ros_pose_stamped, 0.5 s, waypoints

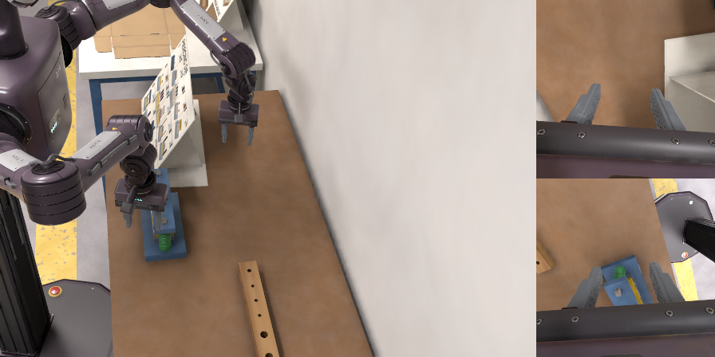R 361 -143 232, 0 0 -100, -100 0 0, 59. L 538 283 153, 0 -1 -100, -100 0 0, 62. Base. Camera 639 -1131 1401, 0 71 -70, 99 8 8
right_pose: {position: {x: 0.3614, y: -0.1433, z: 0.2316}, orientation: {x: -0.707, y: 0.707, z: -0.001, w: 0.001}}
right_gripper: {position: 0.0595}
left_pose: {position: {x: 0.5376, y: 0.2833, z: 0.1527}, orientation: {x: 0.707, y: -0.707, z: 0.003, w: 0.001}}
left_gripper: {position: 0.0620}
base: {forward: 0.0000, left: 0.0000, turn_left: 0.000}

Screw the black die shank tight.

finished: true
